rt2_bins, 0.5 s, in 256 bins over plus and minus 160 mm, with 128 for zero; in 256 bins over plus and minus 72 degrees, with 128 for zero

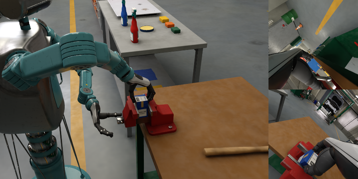R 500 -196 143, 0 0 -100, 100 0 0, 45, tips 15 16 124, 21 75 125, 4 75 125. L 378 -187 20, 87 -48 -13, 50 84 22, 96, tips 15 12 123, 21 -106 124, 4 -106 125. Camera 290 -1080 756, 17 83 -53, 98 -22 -2

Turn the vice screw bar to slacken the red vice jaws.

0 128 128 128 128 128 128 175 128 128 128 128 128 128 128 128 128 128 94 96 128 129 128 8 128 128 128 128 128 128 128 128 128
